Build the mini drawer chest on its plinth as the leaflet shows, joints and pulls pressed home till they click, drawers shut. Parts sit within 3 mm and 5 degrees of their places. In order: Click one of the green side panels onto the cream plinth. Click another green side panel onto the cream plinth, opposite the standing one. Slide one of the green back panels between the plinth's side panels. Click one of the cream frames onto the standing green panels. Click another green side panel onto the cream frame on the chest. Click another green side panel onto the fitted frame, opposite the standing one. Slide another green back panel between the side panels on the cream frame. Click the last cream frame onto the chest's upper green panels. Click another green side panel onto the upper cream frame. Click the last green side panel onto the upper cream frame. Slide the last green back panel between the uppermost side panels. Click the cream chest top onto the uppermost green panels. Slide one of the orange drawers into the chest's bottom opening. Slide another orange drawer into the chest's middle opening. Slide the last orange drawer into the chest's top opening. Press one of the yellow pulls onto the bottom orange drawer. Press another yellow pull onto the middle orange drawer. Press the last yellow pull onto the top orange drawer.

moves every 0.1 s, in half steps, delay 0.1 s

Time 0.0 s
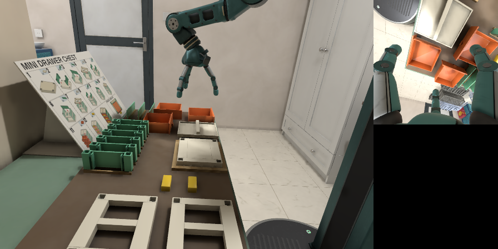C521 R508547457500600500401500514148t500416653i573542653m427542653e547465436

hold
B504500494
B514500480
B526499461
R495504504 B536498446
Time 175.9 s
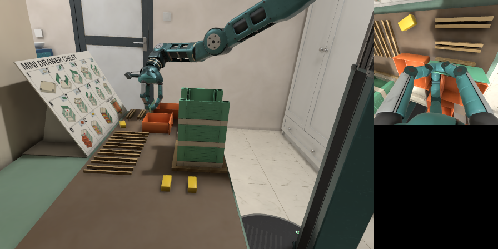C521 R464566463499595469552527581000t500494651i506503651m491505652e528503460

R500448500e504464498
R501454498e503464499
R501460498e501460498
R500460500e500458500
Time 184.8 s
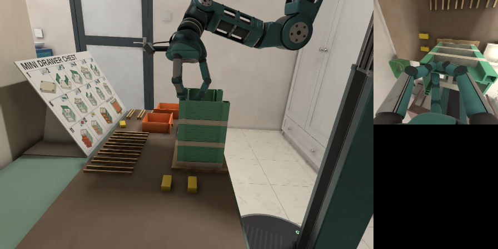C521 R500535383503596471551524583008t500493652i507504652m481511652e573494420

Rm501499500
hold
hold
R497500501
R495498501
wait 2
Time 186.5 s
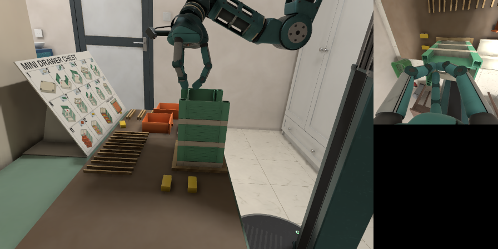C521 R501525389501596472556523580008t500493653i507504652m481511653e573494421

R533480616513544494500
R534508618516550493500
R532534613516554493500
R528566597517556491500
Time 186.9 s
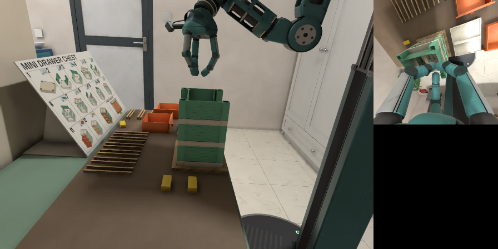C521 R508523412497598480580514558008t500493653i507504652m481511653e581495423

R521592576517556491500
R517612556517554494500
R513622542517550494500
R510622535515544495500
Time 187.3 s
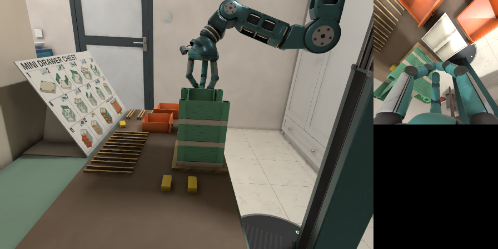C521 R513542427498600492597504523008t500493653i507504652m481511653e593495420

R509618533514538496500
R508598523510526499500
R505572512506514501500
R501538505
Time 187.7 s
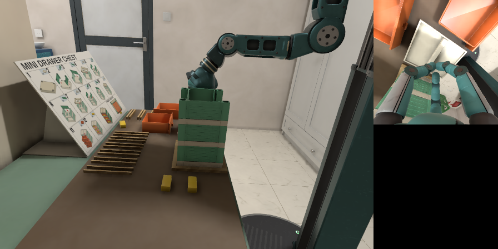C521 R514564433500600499600500500008t500493653i507504652m481511653e596495420

R500514500502502501500
hold
R500500500
Rt500491499i503502501m508495500
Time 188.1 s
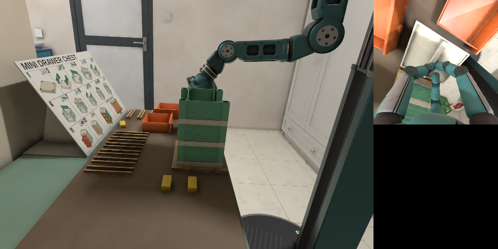C521 R514568433499600500600501498008t500493653i507504652m481511653e595495420

Rt500491498
Rt500490499
Rt500488501
hold
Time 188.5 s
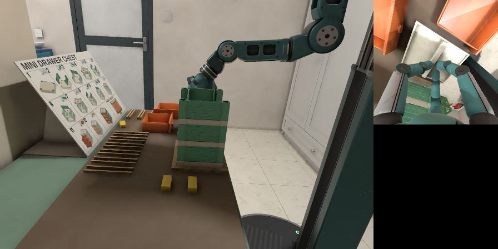C521 R514567434499600500600501498012t500482651i510506653m489506653e595495420

hold
hold
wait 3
R501512498
R501524498
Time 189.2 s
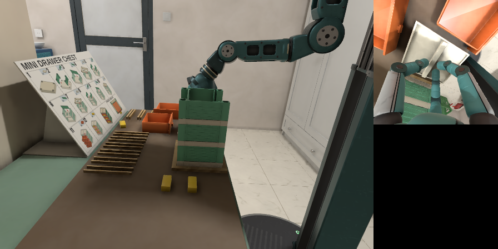C521 R514567434499600500600501498017t500474652i510506653m489506653e595495420

R501528498499500497500
R500524500
R500516500
hold
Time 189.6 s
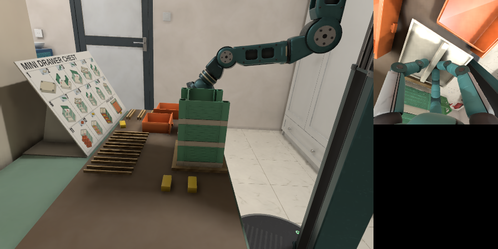C521 R515572433501600500600499498017t500474652i510506653m489506653e594495420

hold
hold
Rt500505500i495497500m504497500
hold
Rt500505500i495497500m505497500
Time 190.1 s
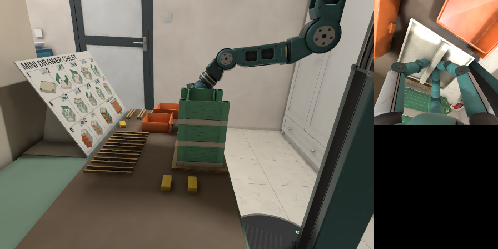C521 R515573433501600500600499498016t500475652i510506653m490506653e593495420

Rt500501500i498499499m502499499
Rt500511495i486492490m513492491
Rt500520489i475485479m524486480
Rt500526485i469482472m530483473
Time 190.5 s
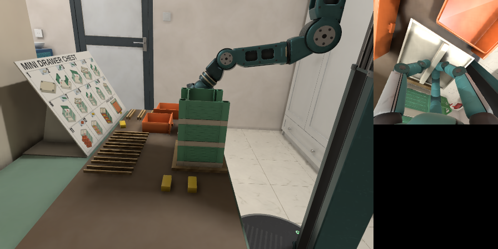C521 R515573433501600500600499498006t500479652i506503652m494504652e594495420

R497494501
R496474500500500504500
R490448501497498510500
R478418506493492524500t500524487
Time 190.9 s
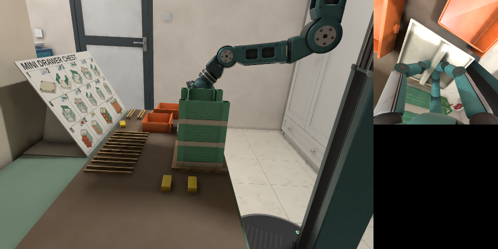C521 R514570433499600499600501499005t500481651i505503652m495503651e594495420

R466396511491488536500
R469384514491486541500
R480382514490482538500
R510400503486474517500
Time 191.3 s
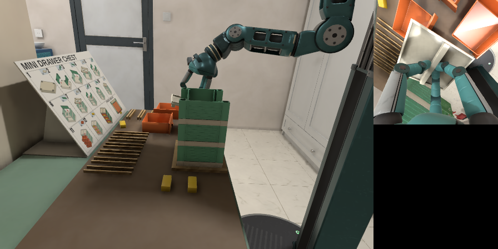C521 R507548435474596492596526506005t500481651i505503652m495503651e600494417

R534420489486466492500
R523428481497460473500
R495432472512454468500
R469436441524438479500
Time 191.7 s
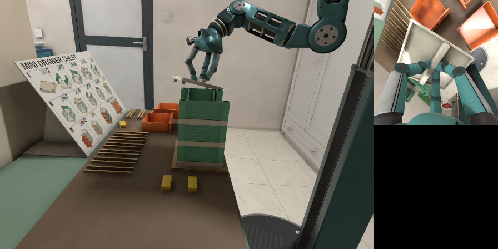C521 R512530432484597482593521529005t500481651i505503652m495503651e596495417

R459448410526424492500
R477466388522410499500
R501484381517402498500
R522498386513400498500
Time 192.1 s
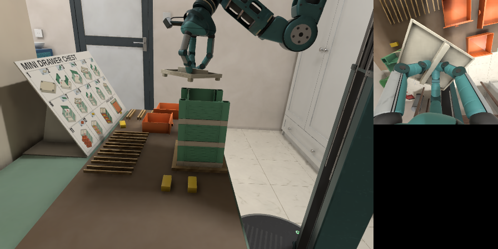C521 R506521414496600495562506578005t500481651i505503652m495503651e579495423

R530506400509406496500
R527518428505428496500
R519526455501452498500
R509520480498478499500
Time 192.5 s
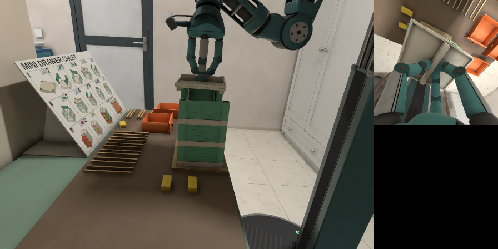C521 R511523396499600501507499600005t500481651i505503652m495503651e572494420

hold
hold
hold
R500500500
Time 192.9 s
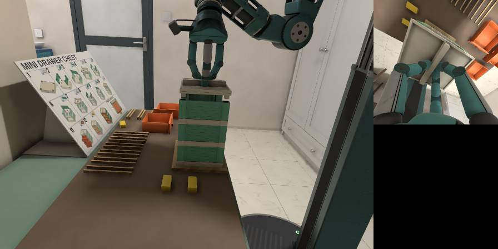C521 R512525394499600500502500600005t500481651i505503652m495503651e573494419

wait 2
R500506500
R500510500503498499500
R501514498
R499516497500500500500
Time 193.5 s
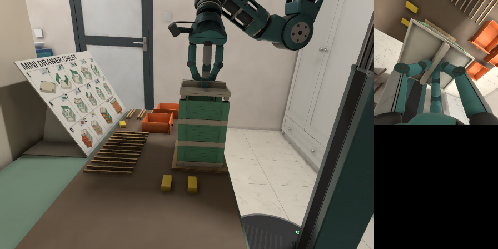C521 R512526394500600500502500600005t500481651i505503652m495503651e573494419

R500518500
R500518500
R500518500
R500524500
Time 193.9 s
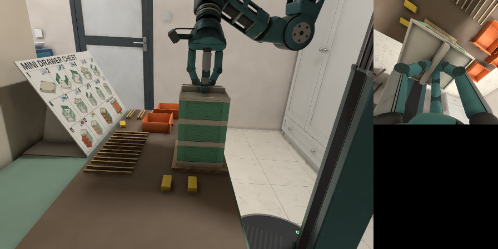C521 R512529394500600501502499600004t500481651i505503651m495503651e574494419

R500524500
hold
R500514500
R500504500
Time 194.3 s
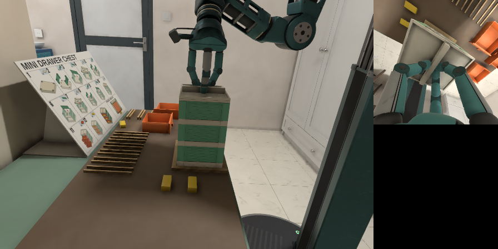C521 R512530394498600500501500600004t500481651i505503651m495503651e574494419

R500498500
R500492500
R500492500
hold
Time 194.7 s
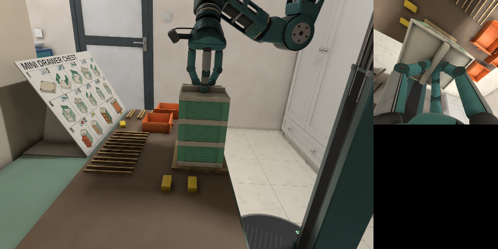C521 R512529394500600501501499600004t500481651i505503651m495503651e574494419

hold
hold
R500500500
R500504500
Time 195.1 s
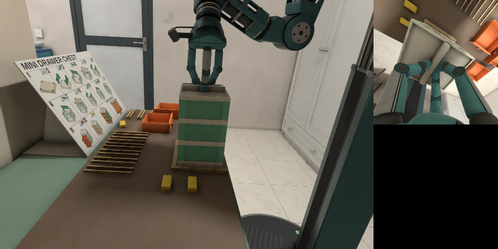C521 R512529394500600501501499600004t500481651i505503651m495503651e573494419

hold
R500502500
R501502498
hold
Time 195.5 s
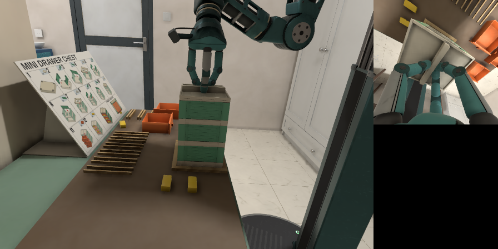C521 R512529394500600501502499600004t500481651i505503651m495503651e574494419

Rt500505497i487492490m512493492
Rt500492500i505503501m495503502
Rt500489499
Rt500489499
Rt500499500i504502501m496503501
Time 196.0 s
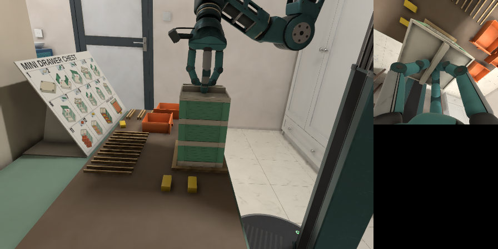C521 R512529394500600501502499600013t500474651i508505652m492504652e574494419

Rt500505501i505503502m494503502
Rt500507501i505503502m493504502
R500502500i505503502m493504502
hold
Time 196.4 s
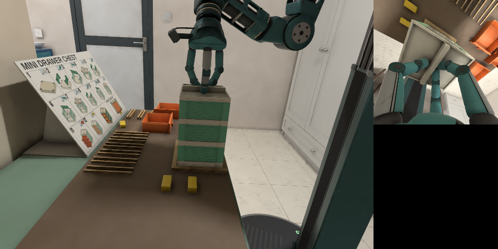C521 R512529394500600501501499600017t500473651i511506652m489506652e574494419

Rt500501500i503501502m497502502
hold
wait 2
R500480500
R495460501502496504500
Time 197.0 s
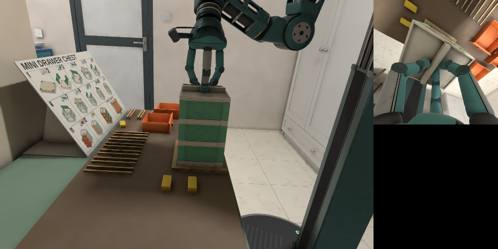C521 R512529394500600500501500600019t500477651i512507653m487508653e573494419

R470460508508474523500t500499500i497498498m504498498
R445478515515452543500t500499501
R428490517519436555500t500499501
R422496515524426558500t500499501
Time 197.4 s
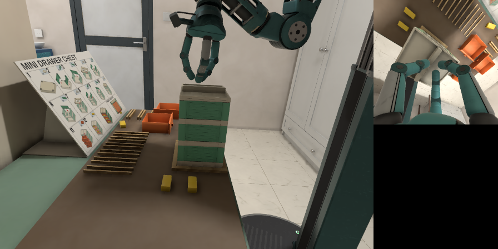C521 R505522396483598505484493598018t500476652i512507653m488507653e571493419

R419500516530422556500
R420502514535422552500
R427504516538422547500
R433508517542420540500
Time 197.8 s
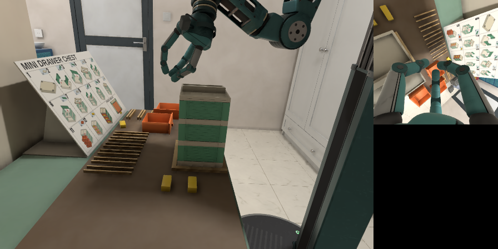C521 R488522399444583504445459573017t500475653i511506652m489506652e570493419

R443516518547418531500
R453522517550418526500
R464524519553418521500
R476528521557416514500
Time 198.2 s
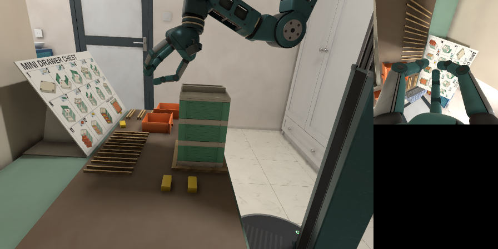C521 R475524403427568489431429515017t500475653i511506652m489506652e567493419

R486530520558416508500
R494530519558416503500
R501530519560416500500
R505530519561416498500
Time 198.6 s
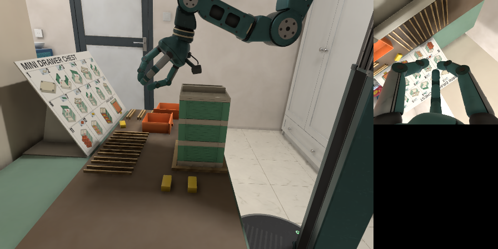C521 R471531407435571474448433447017t500475653i511506652m489506652e564492419

R508532518560416495500
R507534516559418494500
R506540510559416494500
R503544502557416493500
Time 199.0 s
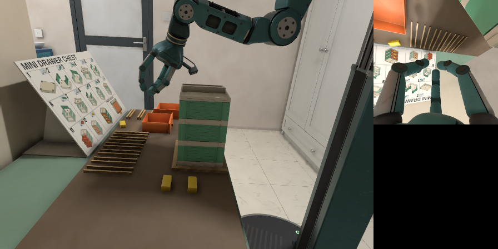C521 R473538411455585473495468406017t500475653i511506652m489506652e563491418

R503548495553418496500
R502548489549420496500
R502544488539434497500
R501532487526452499500
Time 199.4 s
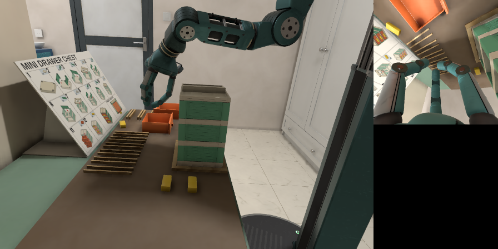C521 R474548411472595487551504414017t500475653i511506652m489506652e564491416

R501518491513476501500
R500506496503492502500
hold
hold
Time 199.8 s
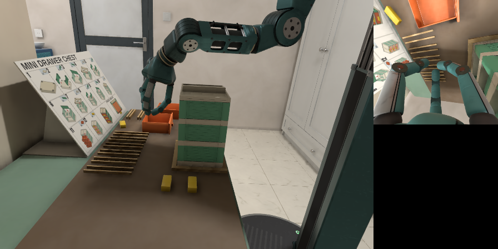C521 R474553409475597493569513429017t500475653i511506652m489506652e564492416

B500500499
B498500490
B494500473
R501500503 B489500454
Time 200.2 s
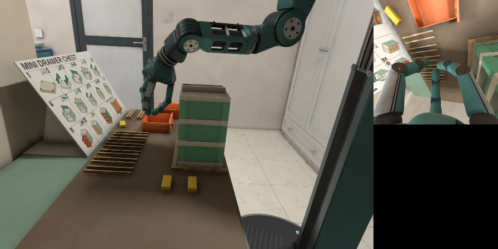C521 R474553410475597493569513429017t500475653i511506652m489506652e565492416

R502498504 B486501440
B485501432
R503498502 B485501432
B487501441
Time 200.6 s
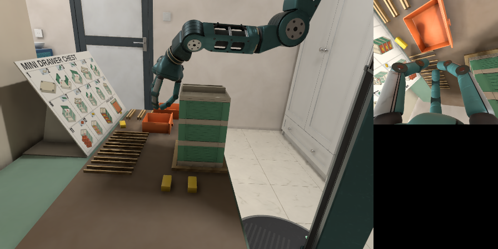C521 R480552427474596497558513419017t500475653i511506652m489506652e570492420

B490501455
R497502498 B495500475
hold
R498500496
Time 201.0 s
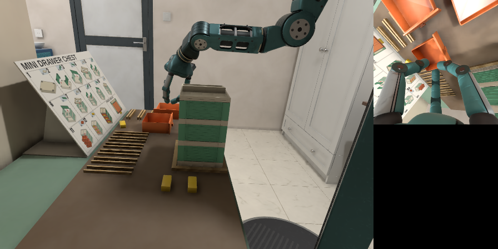C521 R487552442474596500547513412017t500475653i511506652m489506652e575492423

hold
hold
hold
hold
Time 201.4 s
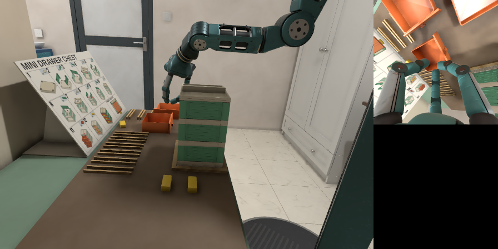C521 R486553442474596500547513412017t500475653i511506652m489506652e575492423

hold
hold
R498526499
R498550499
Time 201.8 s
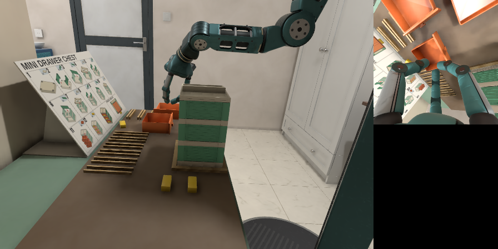C521 R486552442474596500547513413017t500475653i511506652m489506652e575492423

R498558499
R499548502
R500530500
hold
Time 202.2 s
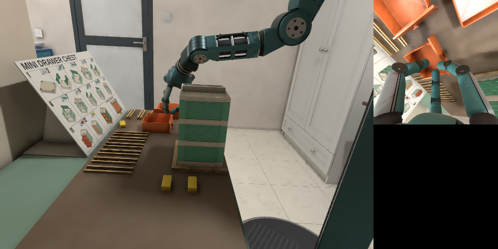C521 R486563441474597500547513413017t500475653i511506652m489506652e572491423

hold
hold
Rt500509500i508504500m499501500
Rt500511500
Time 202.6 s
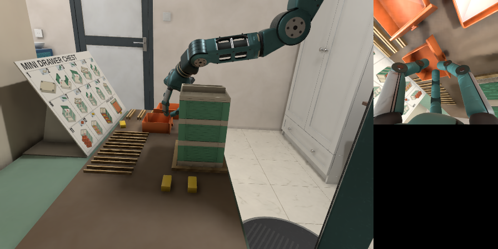C521 R486565441474596500547513413017t500475653i511506652m489506652e572491423

Ri508505500
hold
hold
hold
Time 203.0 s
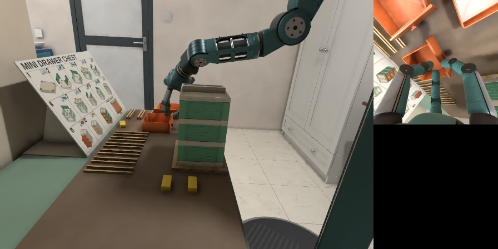C521 R486565441474596500547513413017t500486653i519511652m488507652e572491423

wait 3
R500514500
R499526502
R499530502501500498500
R498526499
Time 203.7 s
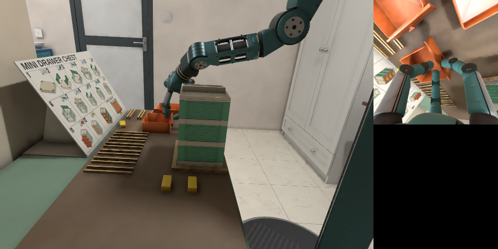C521 R486567441474597500547513413017t500486652i520511652m488507652e571490423

R501516498
R500506500
hold
hold
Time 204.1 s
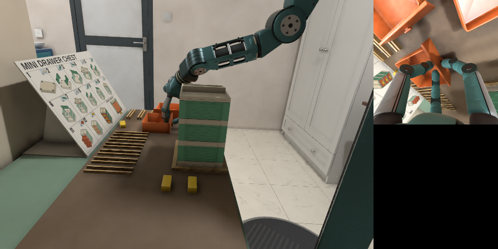C521 R486571441475597501547513413017t500486652i520511652m488507652e569490423

Rt500503500i498499500m502499500
Rt500505500i496498500m504498500
Rt500505500
Rt500505500i499499500m504498500
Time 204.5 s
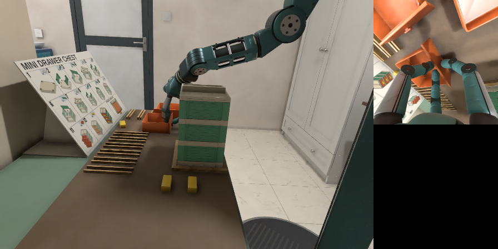C521 R486571442474597501547513413013t500489653i518511652m489506652e569489423

Rt500505500i501500500m504498500
Rm505497500
Rt500505497i494496497m505497496
Rt500508495i489494496m509495494
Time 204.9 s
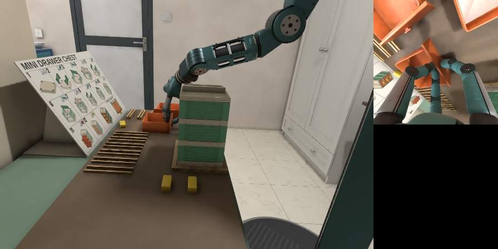C521 R486571442474597501547513413009t500492653i518511653m492505653e569489423

Rt500507496i490494496m508495495
R500496500
R498480496t500507497i493496497m509495495
R492462486497498501500t500508496i492495496m510494494
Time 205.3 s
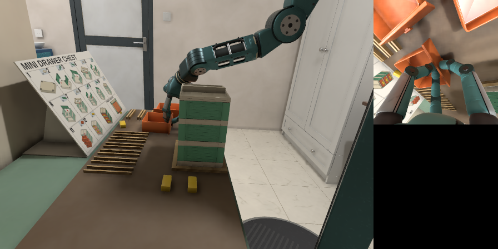C521 R486571441475597501547513413004t500494652i515509651m493504652e569490423

R476448461492494502500t500509495i490494495m511494493
R463440435488490505500t500510495m512493493
R457436413485486505500t500511494i489493494m513492492
R462438402485484505500t500512494i488493494m514492491
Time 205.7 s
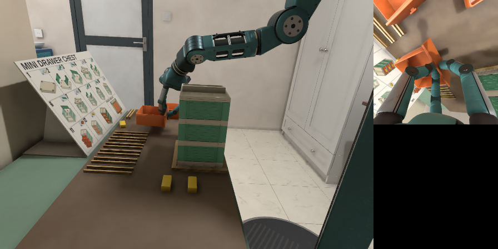C521 R481561434473596495550510414004t500494652i514508651m493504652e569490421

R467438396485482503500t500512493i487492493m515491490
R476440394485480503500t500513492i486492492m516491489
R485442394486480501500t500514492i485491491m517490488
R494442393486478501500t500515492i484491491m518490488
